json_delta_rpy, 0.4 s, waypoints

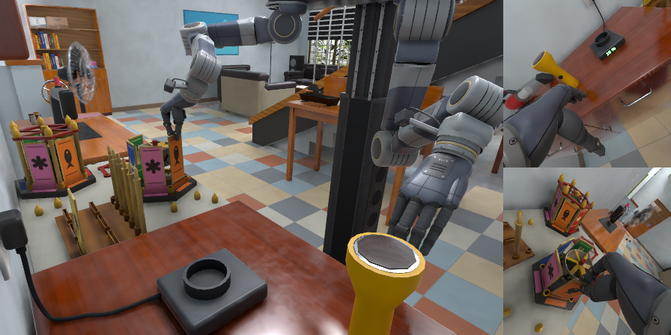R 448 -293 929, 1 -6 -100, 31 -95 6, 0, tips 15 39 125, 24 51 126, 6 54 125, -10 43 56, -22 42 51. L 351 379 894, 0 0 -100, -100 0 0, 96, tips 15 12 123, 21 -106 124, 4 -106 125, -13 -107 122, -28 -104 102. Base. Camera 829 547 1181, -59 -72 -37, -78 63 1

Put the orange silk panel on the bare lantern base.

{"right": {"position": {"x": -0.3, "y": -1.6, "z": -3.1}, "rotation": {"roll": 0.0, "pitch": 0.1, "yaw": 2.0}, "thumb": {"thumb_x": 6.3, "thumb_y": 18.9, "thumb_z": -7.0}, "index": {"index_x": -1.1, "index_y": -4.2, "index_z": -2.2}, "middle": {"middle_x": -1.0, "middle_y": -6.4, "middle_z": -2.8}, "ring": {"ring_x": -0.1, "ring_y": 0.2, "ring_z": -0.1}, "little": {"little_x": 0.7, "little_y": -0.8, "little_z": 0.7}}, "left": {"position": {"x": -0.1, "y": -0.2, "z": 0.1}}, "base": {"forward": 0.0, "left": -0.2, "turn_left": 0.0}}
